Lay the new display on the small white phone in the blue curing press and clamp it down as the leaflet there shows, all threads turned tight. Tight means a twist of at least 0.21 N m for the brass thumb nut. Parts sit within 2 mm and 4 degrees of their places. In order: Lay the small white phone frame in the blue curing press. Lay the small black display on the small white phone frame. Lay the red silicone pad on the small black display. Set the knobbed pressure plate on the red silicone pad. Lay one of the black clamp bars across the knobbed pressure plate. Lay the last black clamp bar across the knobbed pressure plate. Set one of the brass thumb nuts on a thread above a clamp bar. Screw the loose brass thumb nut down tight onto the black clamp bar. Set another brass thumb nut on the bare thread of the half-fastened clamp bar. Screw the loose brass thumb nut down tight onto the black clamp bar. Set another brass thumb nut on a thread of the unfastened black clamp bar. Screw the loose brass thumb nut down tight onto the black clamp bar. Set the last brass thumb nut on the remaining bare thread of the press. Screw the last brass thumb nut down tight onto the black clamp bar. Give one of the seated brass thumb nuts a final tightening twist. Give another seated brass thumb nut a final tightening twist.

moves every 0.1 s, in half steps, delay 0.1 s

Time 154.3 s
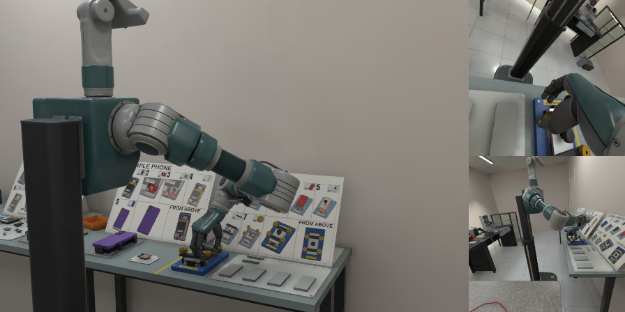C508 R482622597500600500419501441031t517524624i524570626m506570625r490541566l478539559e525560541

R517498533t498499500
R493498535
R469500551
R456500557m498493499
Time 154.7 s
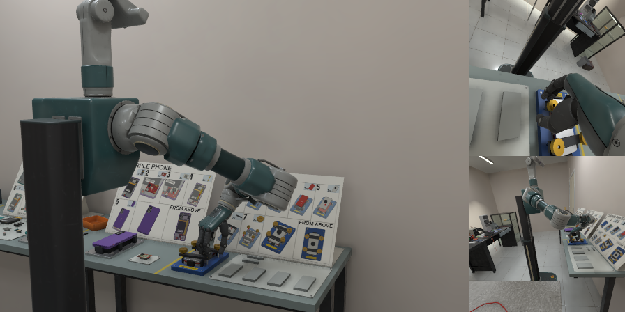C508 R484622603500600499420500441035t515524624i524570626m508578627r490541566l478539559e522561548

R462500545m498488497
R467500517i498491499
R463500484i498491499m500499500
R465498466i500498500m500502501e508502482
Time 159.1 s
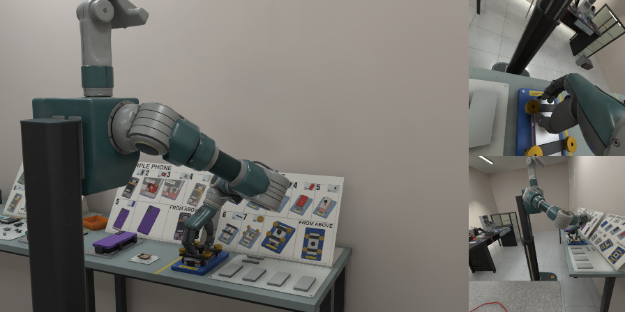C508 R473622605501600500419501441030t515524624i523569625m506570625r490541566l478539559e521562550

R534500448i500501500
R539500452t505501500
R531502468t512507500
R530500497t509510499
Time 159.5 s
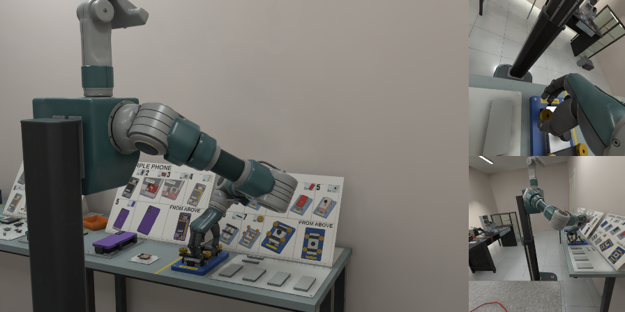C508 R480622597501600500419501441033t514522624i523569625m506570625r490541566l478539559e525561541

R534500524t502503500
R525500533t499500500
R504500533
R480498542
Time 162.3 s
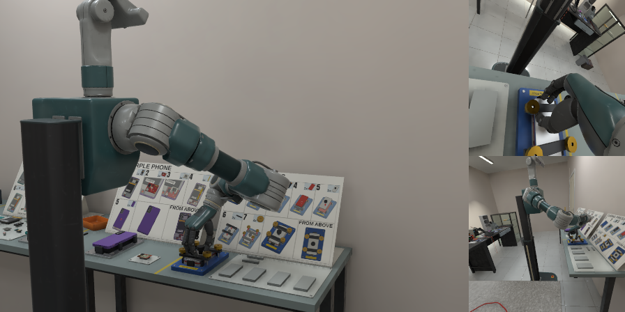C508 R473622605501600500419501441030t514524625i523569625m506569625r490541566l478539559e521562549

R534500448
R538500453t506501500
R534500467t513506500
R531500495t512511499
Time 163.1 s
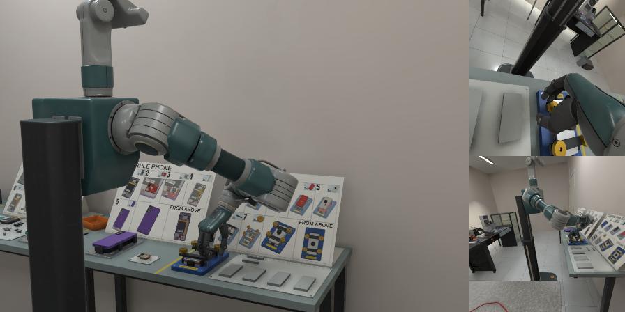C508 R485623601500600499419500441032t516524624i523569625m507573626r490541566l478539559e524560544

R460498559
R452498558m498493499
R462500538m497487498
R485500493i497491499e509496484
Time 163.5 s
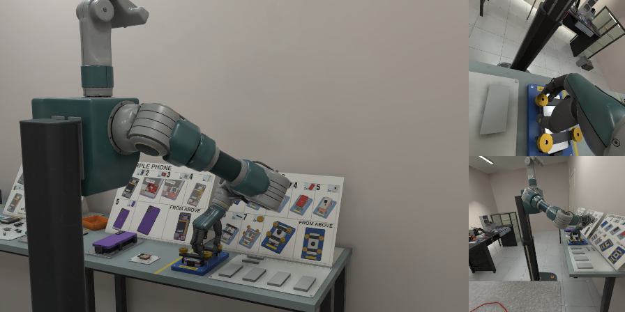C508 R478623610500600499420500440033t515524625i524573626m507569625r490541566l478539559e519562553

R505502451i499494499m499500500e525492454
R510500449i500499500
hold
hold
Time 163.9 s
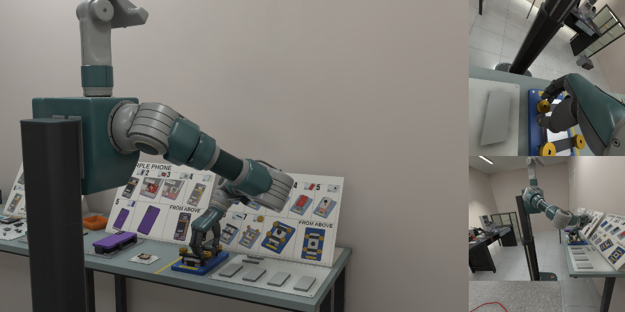C508 R480623603501600500419501441030t515524625i523569625m506569625r490541566l478539559e523561546

hold
Ri500501500
R497498497
Rt500504500i500498500m500497500
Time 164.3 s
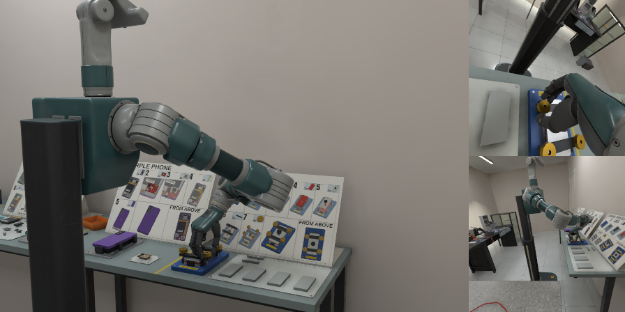C508 R479623603501600500419500441031t515524625i523570625m506569625r490541566l478539559e523561547

Rt500506500i500495500m500495500
R497498497t500506500
Rt500501499i500495500m500495500
Rt500500499i500495500m500495500
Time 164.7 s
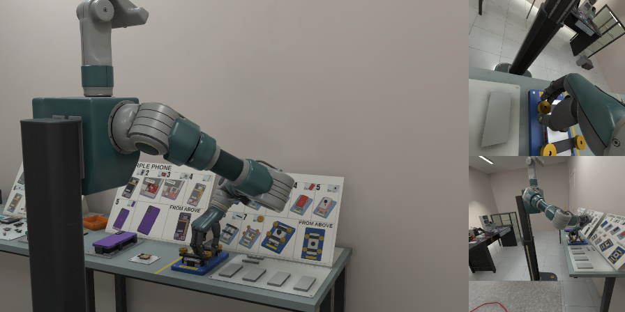C508 R479623603501600500419500441023t515527625i523565625m506565626r490541566l478539559e523561546

Ri500495500m501500500
Rt500502500i500499500m500499500
Rt501516496i499496498m500494497r500500499l500500499
R498500499500510500500t502526492i499491496m499488495r500500497l501500497
R498498499500528500500t503526491i499489496
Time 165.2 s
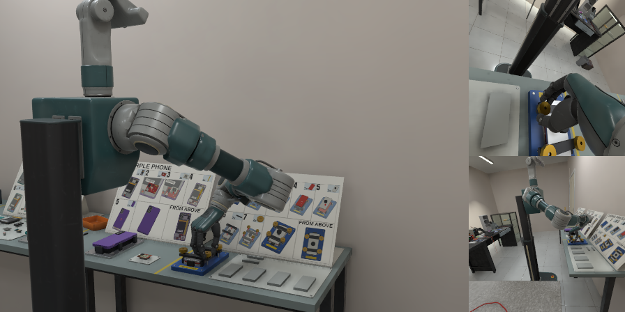C508 R479623603500600500419500441021t515527624i523562625m506563625r490541565l478539559e523561546

R496498499502544501500m499488495r500500497l501501497
R496498499502550501500t502524492i498490497r500500497l501501498
R496498501500540500500m500487494l500500498
Rt505526491i498490497m500485494r500500497l500500498
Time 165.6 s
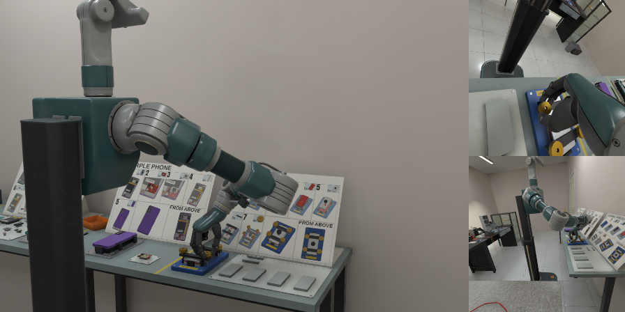C508 R479623602500600500406500467018t512529624i524560624m506564626r490540561l479540555e525562538

R495498503501506498500t508530489i498489496m499483492l500500498
Rt509533486i497488495m498481491r500501497l500501498
Rl500501498
R497498503502502501500r500501498
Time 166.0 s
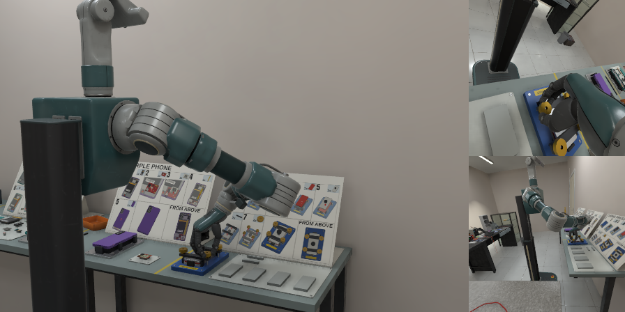C508 R479623602501600500404501472017t512529624i523559624m505563625r490541558l479540552e525562538

R497498503502514501500r500501499l500501499
R494498504502526501500
R494498504500532500500
R496498505500532500500t509532487m501481491r499501499
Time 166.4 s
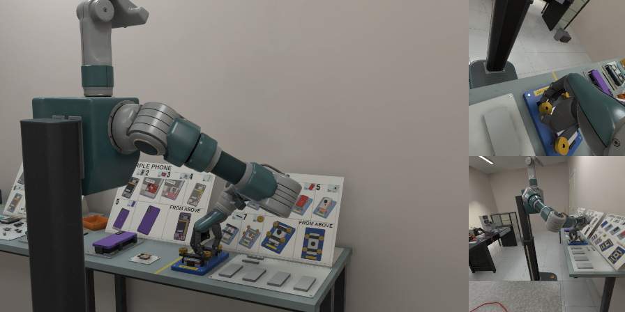C508 R479623602500600500402500482017t512529624i523559624m504564625r490542557l478541551e526562534

R496498505502522501500
R496496505503512499500
Rt512532486i499490496
hold
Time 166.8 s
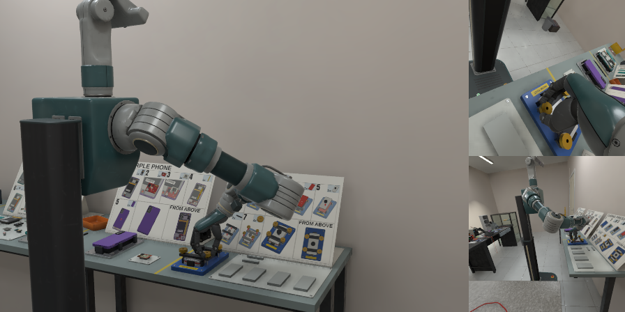C508 R479623602501600500400501495017t510530624i523558624m507565626r489543556l478542551e527562532

hold
R496498505502514501500t513532486m498479490
R496498505502526501500
R496496505502522501500
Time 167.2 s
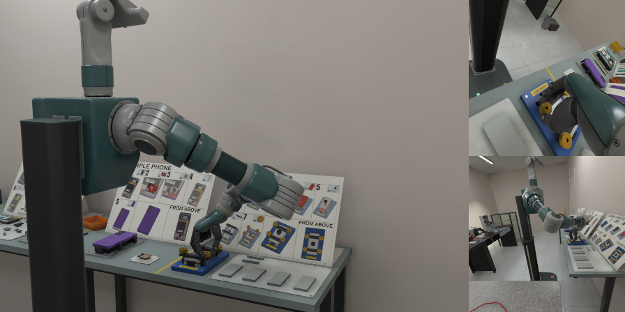C508 R479623602500600500400500500017t511530624i524557624m506565626r489543556l478542551e527562530

hold
R495498503501504498500t514532486i496489495
hold
hold
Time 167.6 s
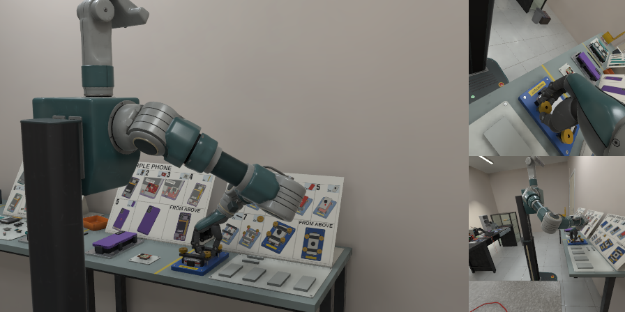C508 R479623602501600500400501507016t511530623i525558624m504564625r489543556l478542551e527562529

hold
Rt508517495i498494498m501490496
Rt499500500i500499500m500499500
Rt500499500i500501500m500501500
R497498503t501499500i500502500m500501500
Rt501499500i500502500m500502500
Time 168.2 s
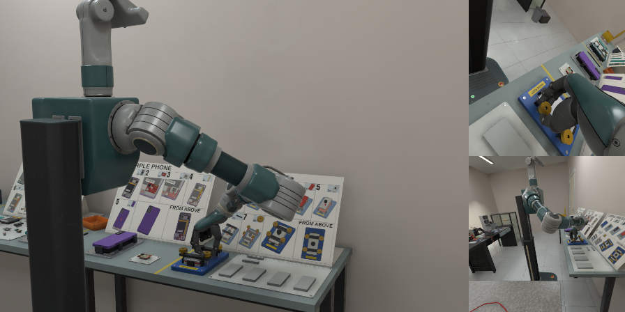C508 R479623603501600500400501507021t510527624i525560624m504565626r489543556l478542551e527562529

Rt501499500i500502500m500503500
Rt502494500i500508500m500506500r500500503l501498502
Rt503495500i499510500m501504499r500499504l501497503
Rt503497500m502503499r501497504l500498505
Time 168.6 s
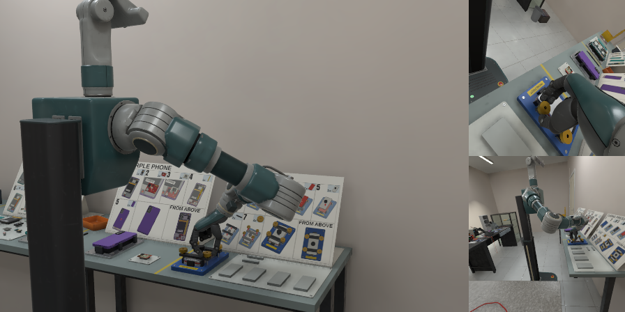C508 R479623603501600500400501508032t512523624i525568625m504570626r490542559l479540553e527562529

Ri499503501m502501500r500499505
R498494499t502501500r500499505l500500502
R496486499500498500500r500500504l501500502
R491476501500494500500
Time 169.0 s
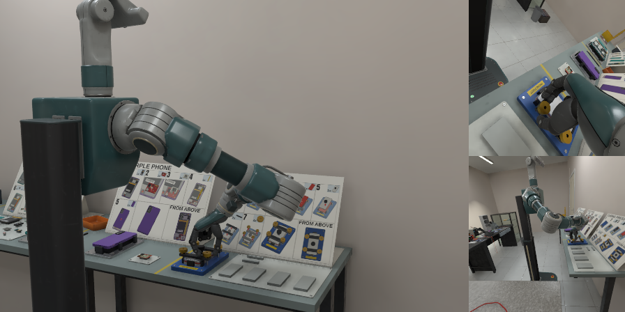C508 R479622603501600500400501507034t515523624i524571625m506571625r490540564l478539557e527562529

R483470507500488500500r500500502l501500502e504488520
R465474518500478500500r500500501
R442488530500466500500l500500502
R428498536500458500500
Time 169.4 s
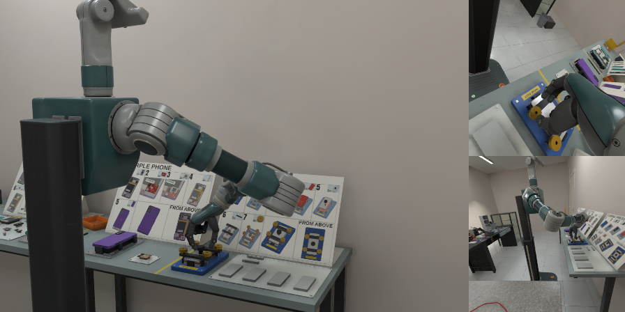C508 R473617606500600501400500493034t515523624i524571626m506571625r490540566l479539559e526561537

R430502536500458500500
R443500528500466500500
R460500519500478500500
R478500510500488500500
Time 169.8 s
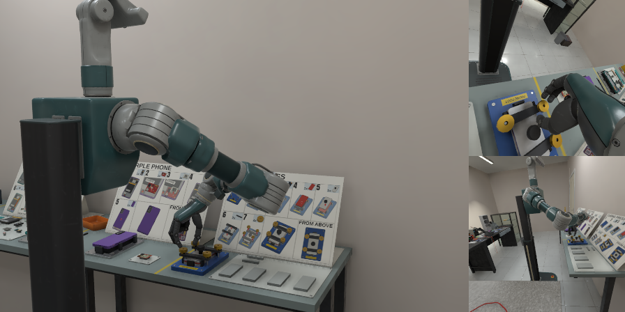C508 R461617612500600500405500469034t515523624i524571626m506571625r490540566l478539560e519564551

R491500503
hold
hold
R496504499
R494510498
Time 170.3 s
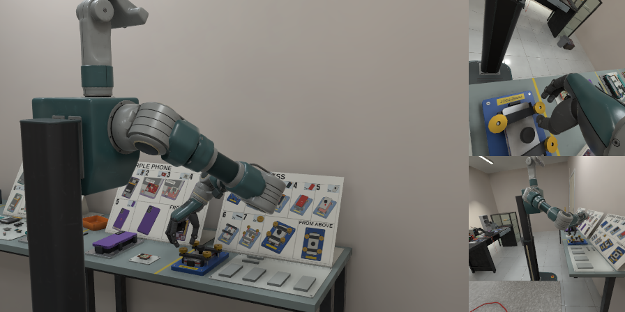C508 R460618613500600500406500467034t515523624i524571626m506571625r490540566l478539560e518564552

R492518498
R492522498
R495520496
R497516497
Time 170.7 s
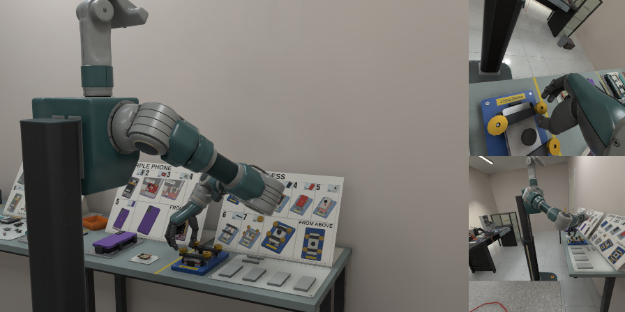C508 R460621612500600500406500467034t515523624i524571626m506571625r490540566l478539560e517566552

hold
hold
hold
Rt500501501i500497500m500497500
Rt500504501i500494500m500495500
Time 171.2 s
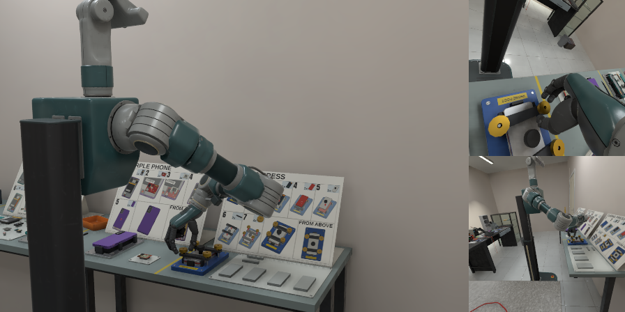C508 R460623612500600500406500467033t515523624i524571626m506571626r490540566l478539560e517566552

Rt500504500m500495500
Rt500506500i500494500m500495500
Rt500506500i500494500m500495500
Rt500500499i500494500m500495500
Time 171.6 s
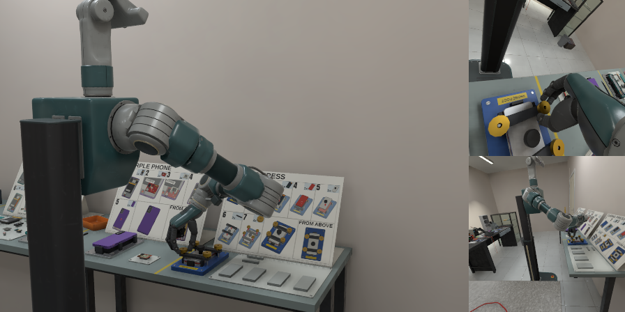C508 R460623612500600500406500467022t515527625i524563626m506565626r490540566l478539560e517566552

Rt500506498i499497499m500497499
Rt502520494i498492497m500492496r500500498l501501498
Rt503532488i497487494m500487493r500500497
Rt504535486i497484494m499485493l501500497
Rm499484493r500500497l501500497
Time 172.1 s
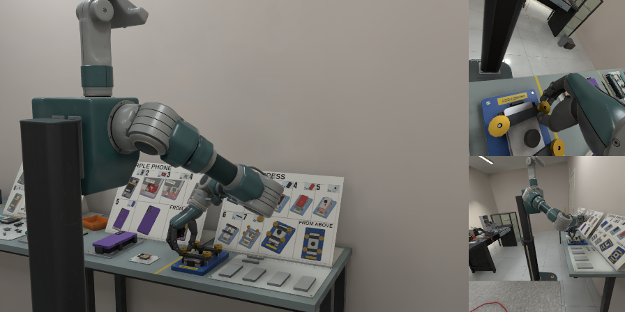C508 R460623612500600500406500467019t516529624i523562625m506563625r490540564l479540558e517566552

R496498501t503533487i498483494r500500497
Rr500500497l500500498
Rr500500497l500500498
hold
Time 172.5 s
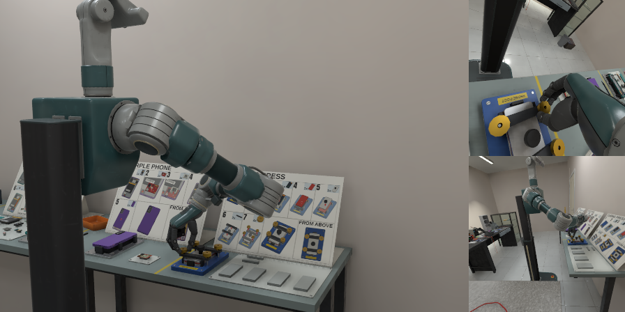C508 R460623612500600500406500467018t516529624i524561625m506563625r490540561l479539555e517566552

Rt502533486i497484494r500501497l500501498
R496498499500510500500
R496498501500528500500
R496498499500542500500r499501499l500501499e515500465
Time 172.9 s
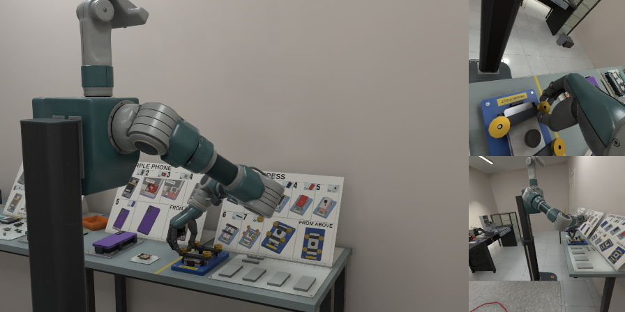C508 R460623612500600500403500475018t515529624i525561625m506563625r490541557l479540552e517567550

R496498501500550500500
R496498501500540500500
R495498503502522501500t507533486i497486494m499483491r500501499l500501499
hold
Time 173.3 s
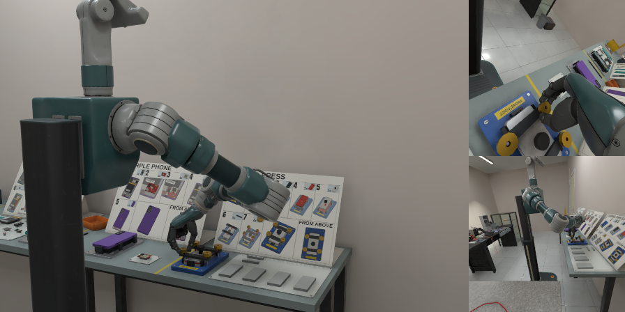C508 R460623612500600500400500500017t510530624i525559625m507564626r490542557l478542552e520567544

Rt510533486i497488495m499482491r500501499
hold
R497498503500504500500t511533486
R497498503500516500500
R497498503500528500500
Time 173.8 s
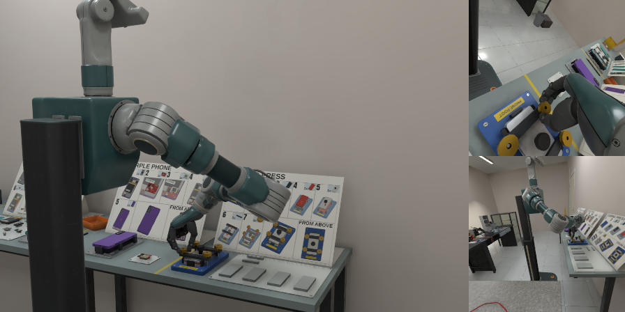C508 R460623612500600500400500504017t511529624i525559625m508564625r490542556l478542551e520567543

R497498503501534498500t511533486i496487495r500501500
R497498503500534500500
R497498503502524501500
Rt512534486
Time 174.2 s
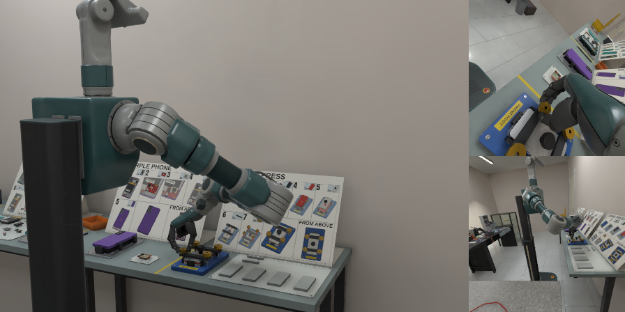C508 R460623612500600500403500524018t512529624i524560625m508564625r490543556l478542551e521568538

R497498503
hold
hold
R497498503500518500500
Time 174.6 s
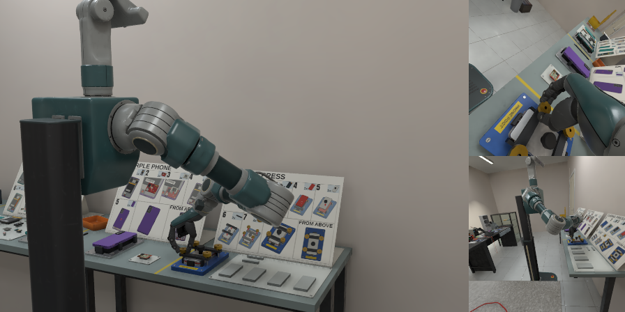C508 R460623612500600500403500525018t515529624i524560625m507564625r490543556l478542551e521568538

R497498503500534500500
R497498503500542500500
R499496504501540498500
R499496504503528499500
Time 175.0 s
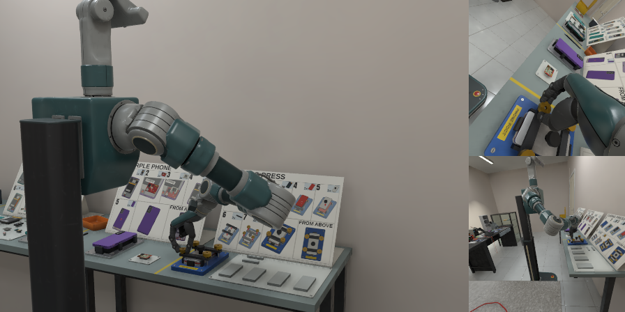C508 R459623612500600499412500547018t515529624i524560625m507564625r490543556l478542551e522569533

hold
hold
R499498504500502500500
hold
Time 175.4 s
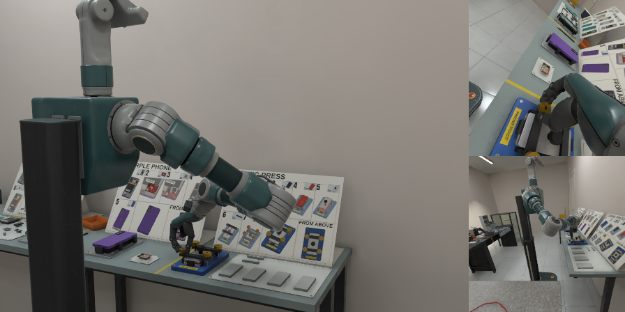C508 R459623612500600500414500551018t515529624i524560625m507564625r490543556l478542551e522569532

hold
R499496504500518500500
R499496504500532500500
R499496502503540499500
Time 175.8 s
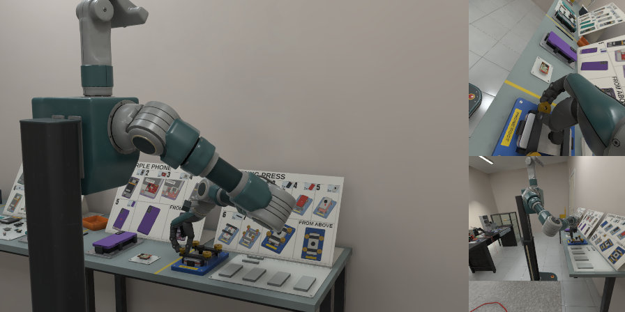C508 R459623612500600499420500559018t515529624i524559625m507564625r490543556l478542551e522570530

R499496504503538499500e500506479
R501496504502526501500
R501496504t511534485i498488495m498481491
hold
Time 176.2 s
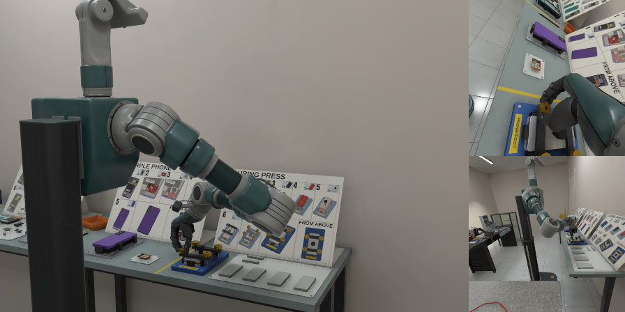C508 R459623612499600500431499572018t514529624i524559625m508564625r490543556l478542551e522571528

hold
Rt506518494i498494498m498490496
Rt499500500i499500500m499500500
Rt500499500i499501500m500501500
Rt500499500i500502500m500501500
R502498501501502498500t501500500i500502500m500502500
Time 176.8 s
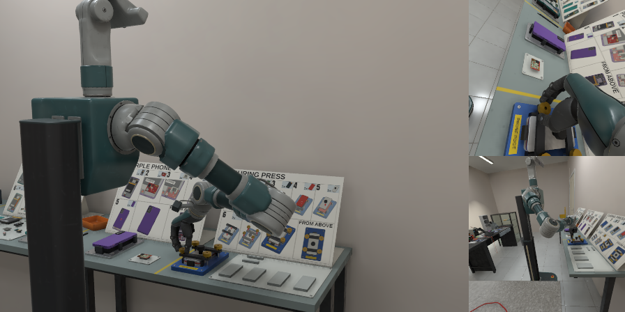C508 R459623612499600500431499572022t513526625i524561625m508566626r490543556l478542551e522571528

Rt500499500i500502500m500503500
R498500499t501495500i500508500m500506500r500498503l501498502
Rt501496500i499509500m499504500r500497504l500499503
Rr500498507l501498505
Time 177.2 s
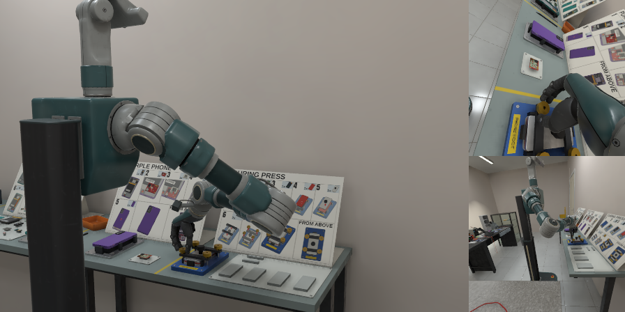C508 R460623613500600501431499573031t514523625i524567625m508570625r490542558l478541552e522571528

Rt501500500i500502500l500499503
R497494497r500500504
R497484497500498500500i500499500l500500502
R504476501500490500500r500500502
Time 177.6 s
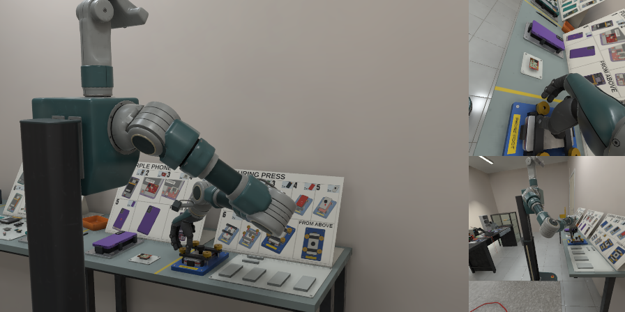C508 R460622612500600501431499573034t515522625i524571625m507571626r490540564l478540556e522570528

R511474504498478499500r500500502
R527480509499464497500l500500502
R544490514499446497500
R558498516500434500500
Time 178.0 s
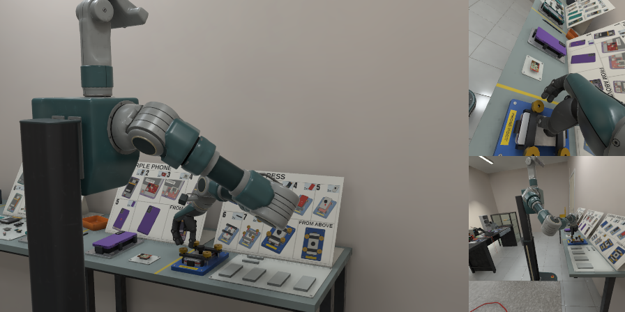C508 R464618613501600500419501559034t515522625i524571625m507571626r490540566l478540558e525565532

R563500520499426502500l501499501
R563500520500424500500
R563498520500424500500
R557500518500428500500
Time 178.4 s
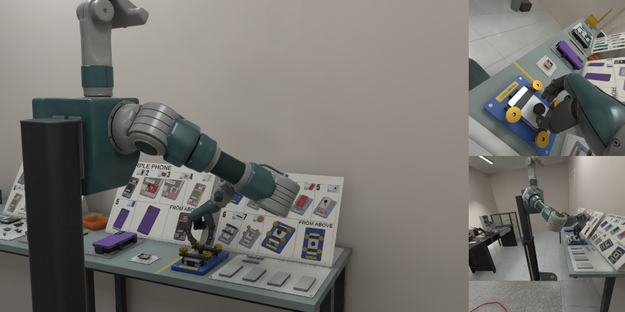C508 R477618618500600500401500512034t515522625i524571625m507571626r490540566l479539560e524561543

R552500515500436500500
R541500511501450498500
R527500507499468497500
R512500502499482497500
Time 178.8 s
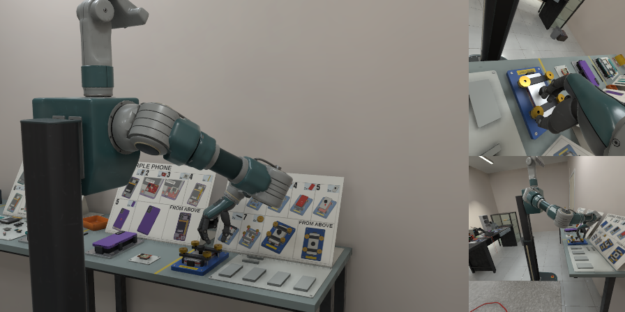C508 R487618621499600501404499472034t515522625i524571625m507571626r490540566l479539560e521559553

R502500501
hold
hold
hold
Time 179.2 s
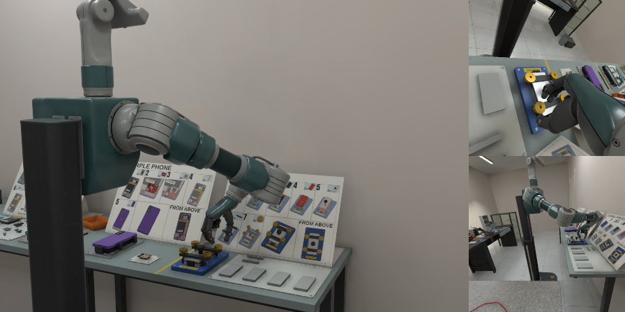C508 R488618621500600500406500467034t515522625i524571625m507571626r490540566l479539560e521559554

R494508498
R493518496
R493524496501498498500
R494522498
R496514499
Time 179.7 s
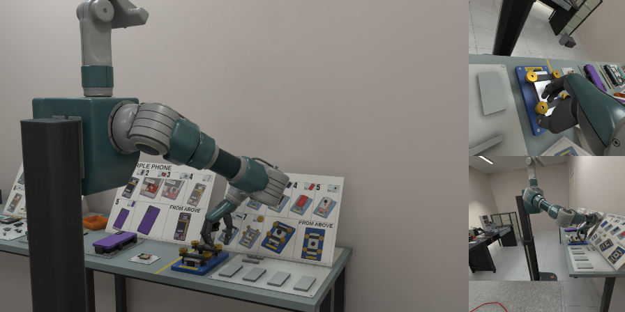C508 R487621621501600500406501466034t515522625i524571625m507571626r490540566l479539560e520561554

R496506499
hold
hold
Rt500506500i500495500m499494500
hold
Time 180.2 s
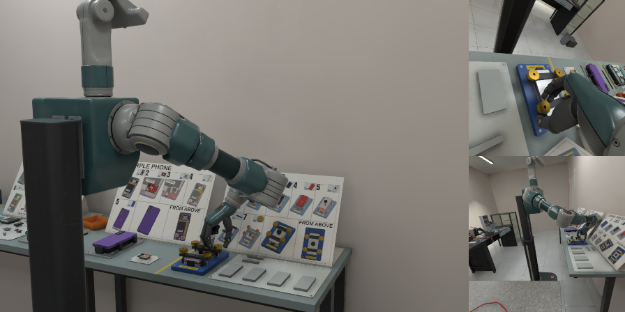C508 R487623621501600500406501466032t515523625i524570625m507570626r490540566l479539560e519561554

Rt500506500i500495500m500494500
Rt500506500i500495500m500494500
Rt500500499i500495500m500494500
Rt500507498i500497499m500497498
Rt502520493i499492497m500492495r500500498l500501498
Rt503532488i498487495m499487493r500500497l501500497
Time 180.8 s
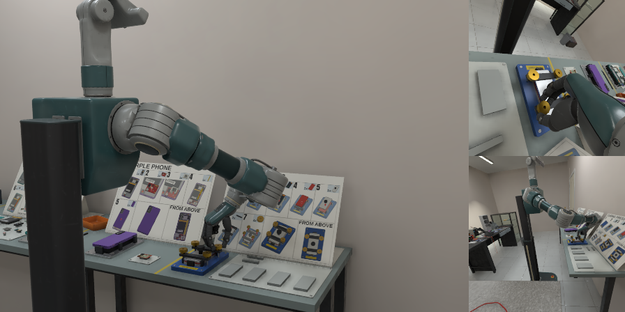C508 R487623621501600500406501466021t515528624i524564625m506564626r490540566l479539560e519561554

Rt504534486i497485495m499484493l501500497
Rr500500497l501500497
Rt503525491i498488496m500488495r500500497
Rt502523492i498489496m500489495r500500497l500500498
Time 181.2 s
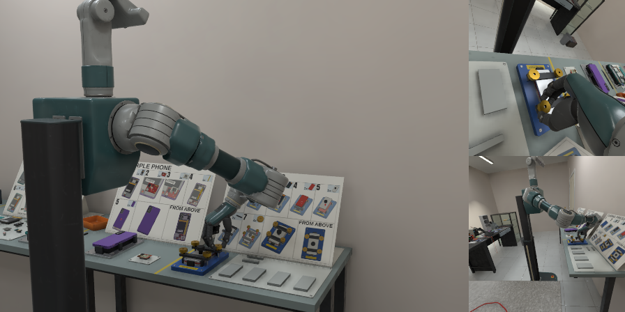C508 R487623621501600500406501466018t515530624i524564625m506563625r490540562l479539556e519561554

Rr500500497l500500498
Rm500489496l500500498
Rr500501497l500501498
Rl500501498
hold
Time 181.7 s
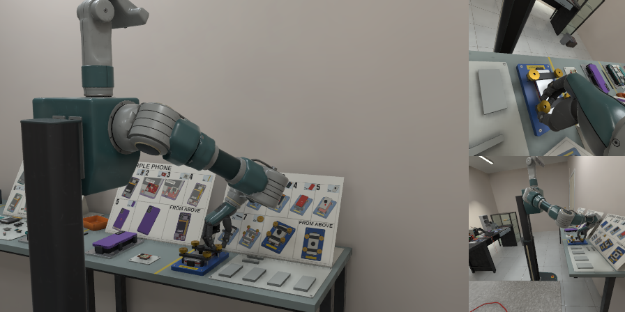C508 R487623621501600500406501466019t515530624i524564625m506563625r490540558l479540553e519561554

Rm500489495r499501499l500501499
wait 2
R496498499500520500500r500501499l500501499
R496498499500540500500
R496496499502550501500t503525490i498488496r500502499
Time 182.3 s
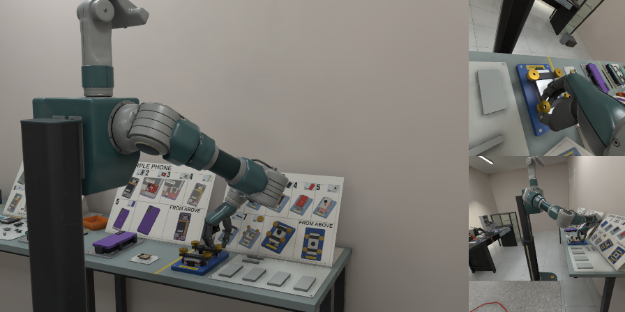C508 R487623620501600500403501474019t514530624i524563625m506563625r490542556l478542551e521562551

R496496499502546501500t506528489i498487496m499487494e517500461
R496496501500530500500t508531487i498486495m499485493
R496498501500514500500t510533486i497485495m499484493
hold
